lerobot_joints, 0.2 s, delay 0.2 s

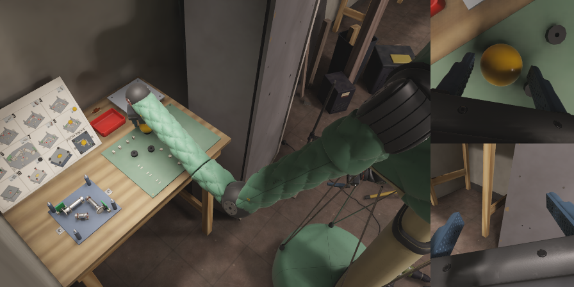R joints -44 21 -20 101 164 -29 -7, 243 -120 693, 80 58 -14, 59 -73 34, 110. L joints 25 19 -1 85 28 -97 143, 843 410 918, 20 -16 -97, -62 -79 0, 70. Torso joints 891. Base. Camera -17 894 1983, 44 -45 -78, -69 -72 3
{"right_j1.pos": -44.1, "right_j2.pos": 20.6, "right_j3.pos": -19.7, "right_j4.pos": 101.3, "right_j5.pos": 163.8, "right_j6.pos": -29.3, "right_j7.pos": -7.2, "right_grip.pos": 100, "left_j1.pos": 24.5, "left_j2.pos": 19.4, "left_j3.pos": -1.0, "left_j4.pos": 84.7, "left_j5.pos": 28.5, "left_j6.pos": -97.5, "left_j7.pos": 143.2, "left_grip.pos": 64, "t1.pos": 891.0, "forward.pos": 0.0, "left.pos": 0.0, "turn_left.pos": 0.0}

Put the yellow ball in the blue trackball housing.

{"right_j1.pos": -44.1, "right_j2.pos": 20.6, "right_j3.pos": -19.7, "right_j4.pos": 101.3, "right_j5.pos": 163.8, "right_j6.pos": -29.3, "right_j7.pos": -7.2, "right_grip.pos": 100, "left_j1.pos": 24.1, "left_j2.pos": 19.2, "left_j3.pos": -1.0, "left_j4.pos": 83.8, "left_j5.pos": 28.1, "left_j6.pos": -96.1, "left_j7.pos": 142.7, "left_grip.pos": 64, "t1.pos": 891.0, "forward.pos": 0.0, "left.pos": 0.0, "turn_left.pos": 0.0}
